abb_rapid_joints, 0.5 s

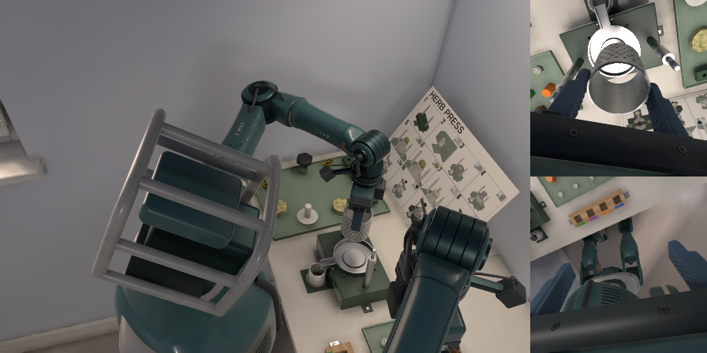R joints 157 31 -112 94 -34 104 -122, 327 -132 512, 0 0 -100, 0 -100 0, 110. L joints 96 73 -87 121 -84 97 30, 372 307 226, 0 0 -100, 33 95 0, 65. Torso joints 407. Base. Camera 121 -436 1151, 3 69 -73, 100 -6 -1
T_ROB_R: MoveAbsJ [156.7,30.6,-112.1,93.6,-33.9,103.6,-121.7], vmax, fine, tool0;
T_ROB_R: g_MoveTo 110.0;
T_ROB_L: MoveAbsJ [96.1,72.6,-86.5,121.2,-83.7,96.9,30.0], vmax, fine, tool0;
T_ROB_L: g_MoveTo 65.1;
Set_torso [407.2];
Set_base [0.0,0.0,0.0];

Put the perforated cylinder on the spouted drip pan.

T_ROB_R: MoveAbsJ [156.7,30.7,-112.1,93.7,-33.9,103.5,-121.6], vmax, fine, tool0;
T_ROB_L: MoveAbsJ [89.9,70.9,-91.5,121.5,-91.0,88.3,31.5], vmax, fine, tool0;
T_ROB_L: g_MoveTo 54.0;
Set_base [-0.2,0.1,0.0];
